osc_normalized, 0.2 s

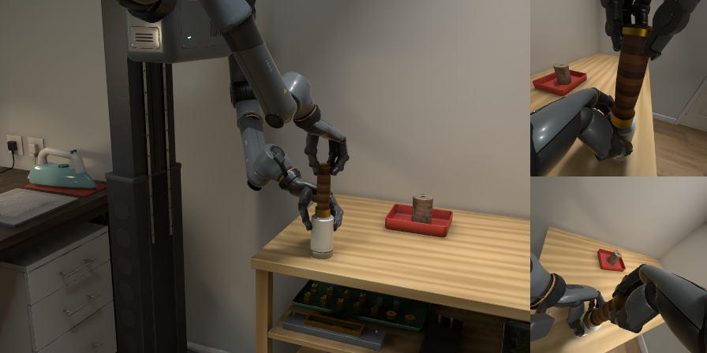R 474 -8 228, -2 1 -100, 53 85 0, 21, tips 15 29 123, 25 66 125, 6 66 125, -14 60 121. L 473 -6 82, 43 -51 -74, -77 -64 0, 48, tips 17 -15 123, 26 -79 125, 6 -81 125, -15 -73 121. Base. Camera 1063 -1261 601, -50 82 -28, 86 52 0

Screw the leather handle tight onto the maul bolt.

[0.005, -0.002, 0.005, 0.010, -0.012, -0.628, 0.88, 0.007, -0.002, 0.003, 0.000, 0.000, 0.000, 0.000, 0.000, 0.000, 0.000, 0.000, 0.000, 0.000, 0.000, 0.000, 0.000, 0.000, 0.000, 0.32, 0.000, 0.000, 0.000, 0.000, 0.000, 0.000, 0.000, 0.000, 0.000, 0.000, 0.000, 0.000, 0.000, 0.000, 0.000]
